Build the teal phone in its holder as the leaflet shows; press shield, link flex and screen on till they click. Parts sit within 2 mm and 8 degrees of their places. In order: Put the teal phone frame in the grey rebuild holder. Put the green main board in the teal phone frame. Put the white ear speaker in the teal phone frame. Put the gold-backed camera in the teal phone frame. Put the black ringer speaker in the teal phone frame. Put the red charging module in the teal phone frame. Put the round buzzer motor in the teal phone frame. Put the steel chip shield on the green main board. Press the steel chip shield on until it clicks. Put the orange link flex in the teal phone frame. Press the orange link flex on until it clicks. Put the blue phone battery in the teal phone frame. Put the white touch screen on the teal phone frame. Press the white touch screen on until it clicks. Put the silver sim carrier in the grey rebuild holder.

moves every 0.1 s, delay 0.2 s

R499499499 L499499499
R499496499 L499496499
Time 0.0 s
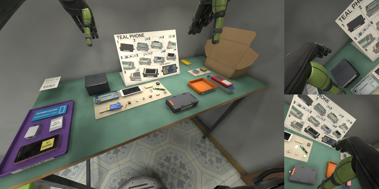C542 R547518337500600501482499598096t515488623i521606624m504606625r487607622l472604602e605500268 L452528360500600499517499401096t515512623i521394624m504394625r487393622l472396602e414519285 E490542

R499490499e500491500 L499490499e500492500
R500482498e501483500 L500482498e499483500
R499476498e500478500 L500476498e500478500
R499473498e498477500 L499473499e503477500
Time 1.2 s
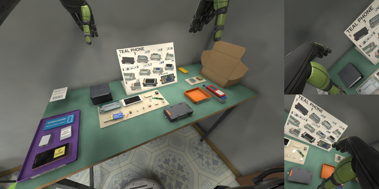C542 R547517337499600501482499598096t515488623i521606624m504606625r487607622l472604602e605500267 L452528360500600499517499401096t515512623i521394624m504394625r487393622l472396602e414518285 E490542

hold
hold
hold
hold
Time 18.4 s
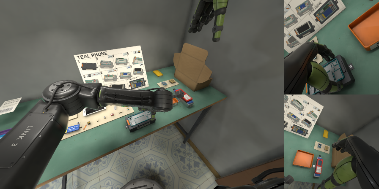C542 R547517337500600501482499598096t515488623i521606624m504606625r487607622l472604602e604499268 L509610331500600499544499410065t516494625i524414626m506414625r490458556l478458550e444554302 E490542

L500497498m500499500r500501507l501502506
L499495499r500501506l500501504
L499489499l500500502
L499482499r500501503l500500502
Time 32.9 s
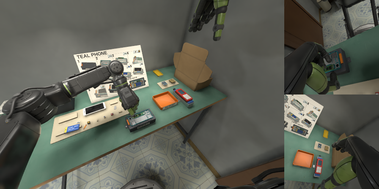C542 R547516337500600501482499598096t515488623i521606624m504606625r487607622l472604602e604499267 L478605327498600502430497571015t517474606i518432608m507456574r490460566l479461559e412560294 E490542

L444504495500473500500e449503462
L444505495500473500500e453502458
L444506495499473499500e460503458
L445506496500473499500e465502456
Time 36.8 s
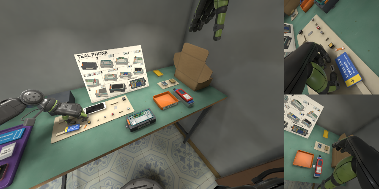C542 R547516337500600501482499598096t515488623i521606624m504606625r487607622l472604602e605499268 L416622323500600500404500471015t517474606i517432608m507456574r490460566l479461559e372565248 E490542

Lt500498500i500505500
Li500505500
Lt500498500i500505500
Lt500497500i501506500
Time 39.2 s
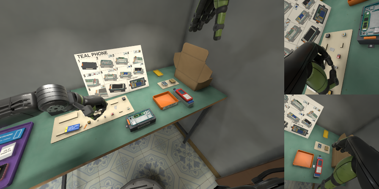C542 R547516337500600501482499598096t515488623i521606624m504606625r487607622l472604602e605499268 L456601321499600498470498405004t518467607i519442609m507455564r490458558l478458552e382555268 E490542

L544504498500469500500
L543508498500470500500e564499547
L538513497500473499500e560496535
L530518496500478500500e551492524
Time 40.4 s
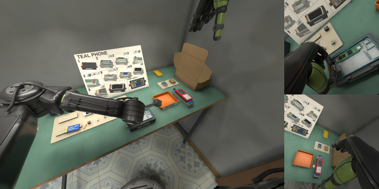C542 R547516337500600501482499598096t515488623i521606624m504606625r487607622l472604602e604499268 L487612320501600498544498410004t518467607i519442609m507455564r490458558l478458552e422552298 E490542

hold
L497499498
hold
hold
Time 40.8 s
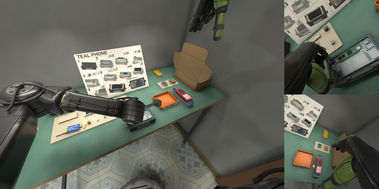C542 R547516337500600501482499598096t515488623i521606624m504606625r487607622l472604602e604499268 L487612320501600498544498410004t518467607i519442609m507455564r490458558l478458552e421552298 E490542

hold
L499500499501499500500
L498501498502497501500
L497502497503496501500
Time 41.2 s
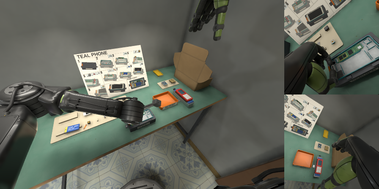C542 R547516337500600501482499598096t515488623i521606624m504606625r487607622l472604602e604499268 L486612320501600499545499410004t518467607i519442609m507455564r490458558l478458552e421552298 E490542

L498502498
L499501499
L499501499
L499502499
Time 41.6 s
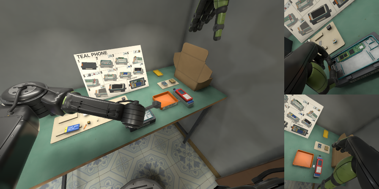C542 R547516337500600501482499598096t515488623i521606624m504606625r487607622l472604602e604499268 L486613320500600501548501412004t518467607i519442609m507455564r490458558l478458552e422553298 E490542

L499503499
L499502499
L499499499
hold
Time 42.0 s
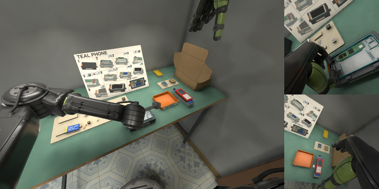C542 R547516337500600501482499598096t515488623i521606624m504606625r487607622l472604602e604499268 L486614320500600502548501412004t518467607i519441609m507455564r490458558l478458552e422554299 E490542

hold
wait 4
L500499499500499500500
L500499499500498500500e505494501
Le504488501
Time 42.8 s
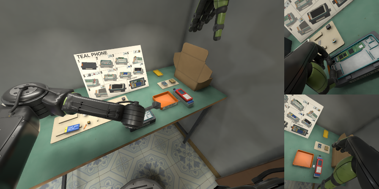C542 R547516337500600501482499598096t515488623i521606624m504606625r487607622l472604602e604499268 L485614320500600501548501412004t518467607i519441609m507455564r490458558l478458552e422554299 E490542

hold
hold
L499501499
L499499499
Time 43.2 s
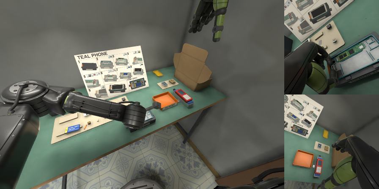C542 R547517337499600501482499598096t515488623i521606624m504606625r487607622l472604602e605500268 L486615320500600501549501413004t518467607i519441609m507455564r490458558l478458552e423552299 E490542

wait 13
L499498499
L499497499
hold
L500500499
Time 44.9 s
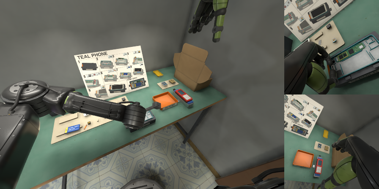C542 R547517337500600501482499598096t515488623i521606624m504606625r487607622l472604602e605500268 L486615320500600501549501413004t518467607i519441609m507455564r490458558l478458552e423551299 E490542

L500501499
L499502499
hold
L499499499
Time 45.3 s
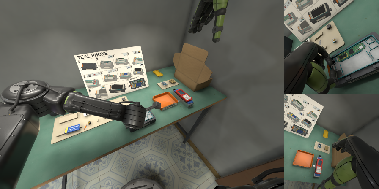C542 R547517337500600501482499598096t515488623i521606624m504606625r487607622l472604602e605500268 L486615320500600501549501413004t518467607i519441609m507455564r490458558l478458552e423552299 E490542

hold
hold
hold
hold
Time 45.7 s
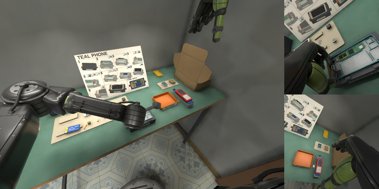C542 R547517337500600501482499598096t515488623i521606624m504606625r487607622l472604602e605500268 L486615320500600501549501413004t518467607i519441609m507455564r490458558l478458552e423552299 E490542

hold
L499499498
hold
L499499498
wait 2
Lt500498499i500505497
Lt500499500i500502499
Lt500501500i500499500
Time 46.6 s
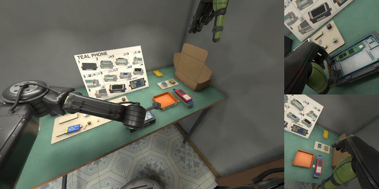C542 R547517337500600501482499598096t515488623i521606624m504606625r487607622l472604602e605500268 L486615319500600501549501413004t518467607i519441609m507455564r490458558l478458552e423552299 E490542

Lt500504501i500496500
Lt500505500i500495500
hold
hold
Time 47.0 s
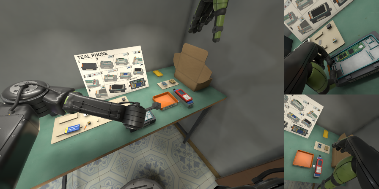C542 R547517337500600501482499598096t515488623i521606624m504606625r487607622l472604602e605500268 L486615319500600501549501413008t518470607i518438609m507455564r490458558l478458552e423552299 E490542

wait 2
L499497499
L499494499
L499490499t500498500i500498500m500500502r500500501l500501501
L500489498i500499500m500501505r500501504l500502504
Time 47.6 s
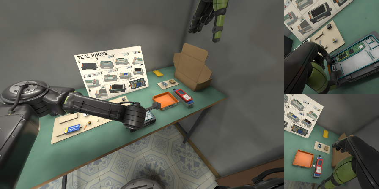C542 R547517337500600501482499598096t515488623i521606624m504606625r487607622l472604602e605500268 L486614319500600501549501413011t518472607i518437609m507455564r490458558l478458552e423551299 E490542

L500492498m500501507l500501503
Li500501499m500501506l500500503
Li499501499m500500504r500500502l500500503
Lm500500503r500500502l500500502
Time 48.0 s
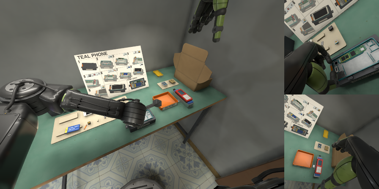C542 R547517337500600501482499598096t515488623i521606624m504606625r487607622l472604602e605500268 L486611319500600501549501413010t518471607i518436609m507456570r490459561l478460555e423550299 E490542

L498498499t499502500i499498500r500500502l500500502
L497492499r500500502l501500501e500486498
L494486499r500500502e498475496
L483484499r500500502l501500501e487470491
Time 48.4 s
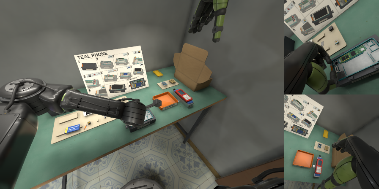C542 R547517337500600501482499598096t515488623i521606624m504606625r487607622l472604602e605500267 L485610319500600501549501413010t517471607i517435608m507456574r490459563l478460558e423547298 E490542

L471484500500500500500l500501501e474473485
L461489500r500501501e463486481
L454494499499501500500e456495476
L452498500
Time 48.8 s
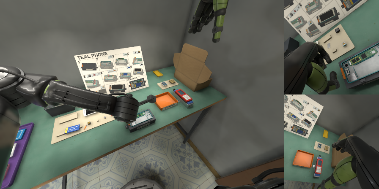C542 R547517337499600501482499598096t515488623i521606624m504606625r487607622l472604602e604499268 L476604320500600501549501413012t517472607i517434608m507456574r490459566l479461559e412537292 E490542

L452501500500501500500
L452505500500501500500
L452508500499501500500
L453511499
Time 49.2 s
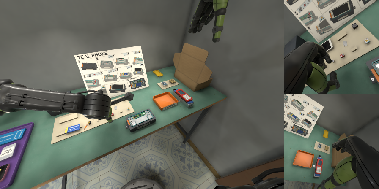C542 R547517337500600501482499598096t515488623i521606624m504606625r487607622l472604602e605500268 L456604320500600501548500412012t517472607i517434608m507456574r490460566l478461559e392539278 E490542

L456514500500501501500
L465518500
L475519499
L487516499
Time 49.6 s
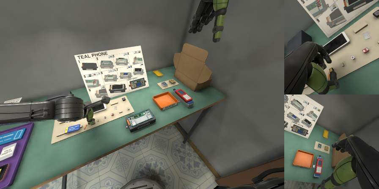C542 R547517337500600501482499598096t515488623i521606624m504606625r487607622l472604602e605500268 L436610320500600500546500411012t517472607i517434608m507456574r490460566l478461559e379545263 E490542

L495511500500500500500
L499506500
L500501499
hold
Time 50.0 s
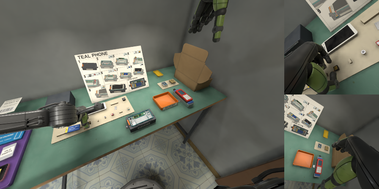C542 R547517337500600501482499598096t515488623i521606624m504606625r487607622l472604602e605500268 L431617320500600499546499411012t517472607i517434608m507456574r490460566l478461559e377549261 E490542

hold
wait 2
L501499500
hold
L501499499
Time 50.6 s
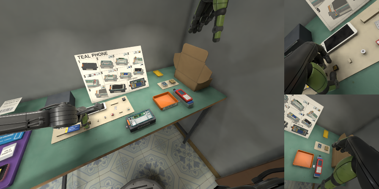C542 R547517337500600501482499598096t515488623i521606624m504606625r487607622l472604602e605500268 L431617320500600499546500411012t517472607i517434608m507456574r490460566l478461559e377549261 E490542

hold
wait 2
L499503500
L499507501
L499508501
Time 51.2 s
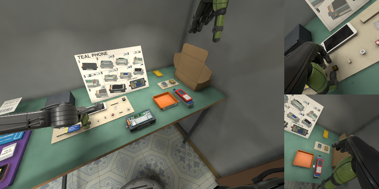C542 R547517337500600501482499598096t515488623i521606624m504606625r487607622l472604602e605500268 L431617320500600499546500411012t517472607i517434608m507456574r490460566l478461559e378549261 E490542

L499506500
L500503500
L500501499
hold
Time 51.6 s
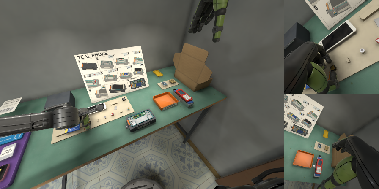C542 R547517337500600501482499598096t515488623i521606624m504606625r487607622l472604602e605500268 L431620320500600499546499411012t517472607i517434608m507456574r490460566l478461559e378551261 E490542

hold
hold
Lt501495500i501505500
hold
Li501505500
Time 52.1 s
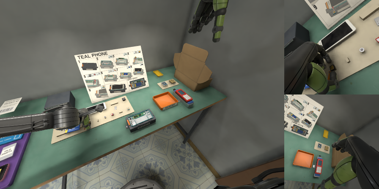C542 R547517337500600501482499598096t515488623i521606624m504606625r487607622l472604602e605500268 L431621320500600499546499411011t517471607i517435608m507456574r490460566l478461559e378551261 E490542

Li501505500
Lt499499500i500505500
Lt499498500i500505500
hold
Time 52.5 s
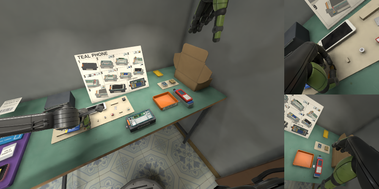C542 R547517337500600501482499598096t515488623i521606624m504606625r487607622l472604602e605500268 L431621320500600499546499411003t518467607i519442608m507456574r490460566l478461559e378551261 E490542

Lt501499498i501502498m500500499r500500499
Lt501497497i501504497m500500497r500500497l501500497
hold
Lt500496498i500504498m500500497r500500497
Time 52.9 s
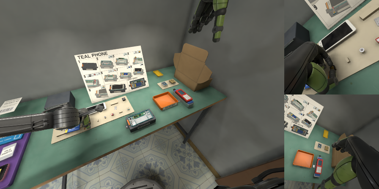C542 R547517337500600501482499598096t515488623i521606624m504606625r487607622l472604602e605500268 L431621320500600499546500411002t518467606i519443608m507456573r490460565l479461559e378551261 E490542

Li501505498m500500497r500500497l501500498
Lm500500497r500500497l500500498
Lm500500497r500500497l500500498
hold
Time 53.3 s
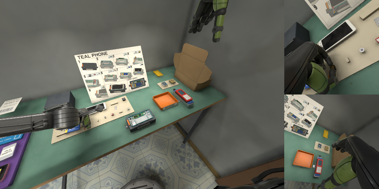C542 R547517337500600501482499598096t515488623i521606624m504606625r487607622l472604602e605500268 L431621320500600499546500411002t518466606i519443608m507456569r490460561l479461555e378551261 E490542

L501495499m500500497r500499498l500499498
L501487499
L508478500e505487505
L521472500m500499499r499499499l500499499
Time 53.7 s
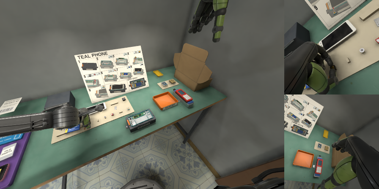C542 R547517337500600501482499598096t515488623i521606624m504606625r487607622l472604602e605500268 L431618320500600499546499411002t518466606i519443608m507456566r491460559l479460553e378550261 E490542

L537473501
L549478502500501500500
L556484503e541487544
L559489503e547489544
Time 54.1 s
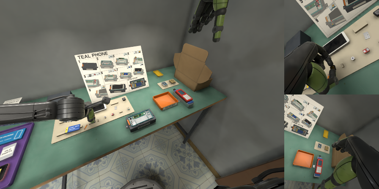C542 R547517337500600501482499598096t515488623i521606624m504606625r487607622l472604602e605500268 L445607322500600500546500411002t518466606i519443608m507455565r490459558l478459552e386543273 E490542

L559494502499500499500e552494540
L559499501499501499500e554499535
L553505502e549501528
L541512501
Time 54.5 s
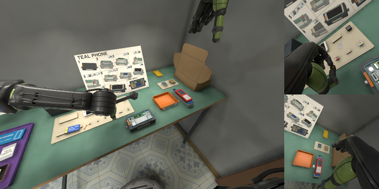C542 R547517337500600501482499598096t515488623i521606624m504606625r487607622l472604602e605500267 L472605323500600499545499411002t518466606i519443608m507455565r490459558l478459552e408540291 E490542

L527514500
L513514500
L503510500
L499504499
